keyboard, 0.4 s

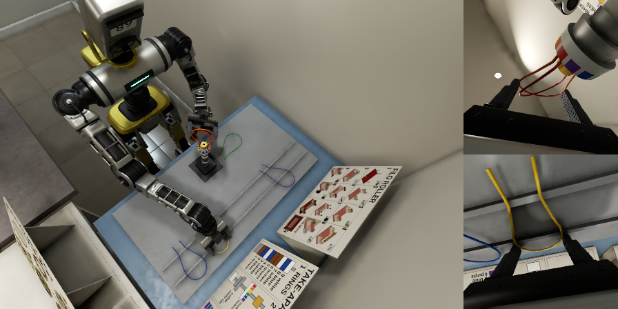R 18 955 85, 35 87 -35, 70 0 71, 79. L -55 701 420, 10 -57 -81, 97 22 -4, 80. Base. Camera 984, 6 90 44, 100 -6 0

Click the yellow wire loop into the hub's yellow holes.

R> x10 L> r3 x10
